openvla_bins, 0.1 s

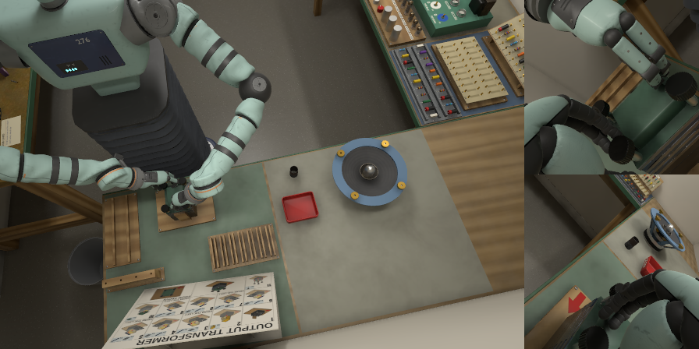R -307 34 1048, 6 38 92, 98 -21 2, 31, tips 6 16 104, 20 59 106, 5 59 105. L -230 93 1016, 6 37 93, 98 -21 2, 31, tips 12 -20 105, 19 -65 106, 5 -61 106. Base. Camera 1097, -7 -37 -93

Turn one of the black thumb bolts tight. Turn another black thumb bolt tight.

122 125 129 128 128 128 87 128 128 128 128 128 128 128 128 128 122 126 129 128 128 128 87 128 128 128 128 129 128 128 128 128 128 128 128
